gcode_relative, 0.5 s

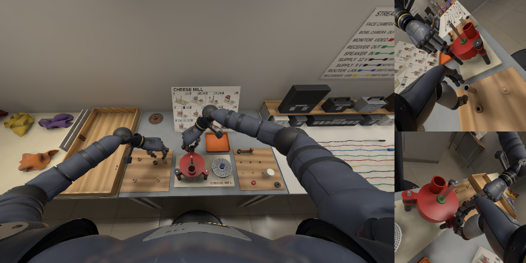R 472 27 994, 1 1 -100, -50 87 0, 22, tips 15 28 124, 24 65 125, 6 65 125, -10 43 56, -22 42 50. L 442 202 962, 0 0 -100, -18 98 0, 29, tips 15 -24 124, 24 -69 125, 7 -69 125, -10 -40 66, -21 -39 60. Base. Head 0 54. Camera 123 0 1624, 58 0 -81, 0 -100 0

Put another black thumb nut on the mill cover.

T1 G91 G1 X-0.3 Y-0.1 Z-2.3 A-0.2 B0.1 C-33.0 S7.0
T1 M100 (thumb) 0.1 -4.4 1.9
T1 M100 (index) 0.2 1.2 0.6
T1 M100 (middle) 0.5 2.2 2.0
T2 G91 G1 X0.0 Y0.0 Z0.0 A0.0 B0.0 C0.0 S29.5
